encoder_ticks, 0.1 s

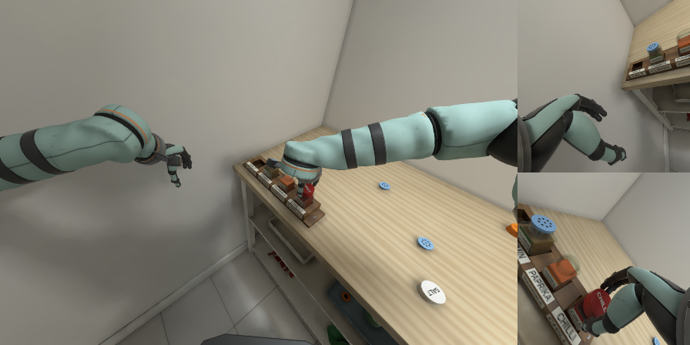R joints 113 44 -103 106 -139 101 -86, 523 -112 100, 0 -1 -100, 78 -62 1, 54, tips 13 6 104, 18 72 105, 3 73 105. L joints 75 81 -51 126 96 -95 94, 485 237 177, 0 0 -100, -100 0 0, 57, tips 13 -5 105, 18 -74 106, 3 -74 105. Torso joints 225. Base. Camera 159 7 495, 73 5 -68, 6 -100 -1
3336,2553,875,3252,463,3202,1068,54,13,6,104,18,72,105,3,73,105,2905,2969,1466,3485,3136,971,3119,57,13,-5,105,18,-74,106,3,-74,105,225,0,0,2048

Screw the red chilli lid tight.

3312,2648,884,3340,428,3009,934,54,13,5,104,18,72,105,3,72,106,2905,2969,1466,3485,3136,970,3120,57,13,-5,105,18,-74,105,3,-75,105,226,0,0,2048
